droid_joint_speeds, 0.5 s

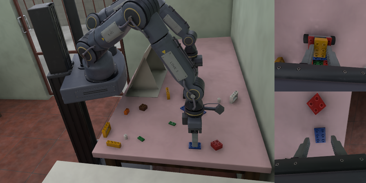R joints 39 49 -5 90 -23 30 -6, 404 -491 783, 0 0 -100, -29 -96 0, 53. L joints -33 77 -18 71 -1 39 98, 538 -39 805, 5 -1 -100, 94 -33 6, 30. Torso joints 574. Base. Camera 198 -1153 1417, 2 87 -50, 99 -10 -14

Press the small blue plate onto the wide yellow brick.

[0.00, 0.00, 0.00, 0.00, 0.00, 0.00, 0.00, 0.51, 0.01, 0.02, 0.01, -0.04, 0.01, 0.05, -0.01, 1.00, 0.000, 0.000, 0.000, 0.000]
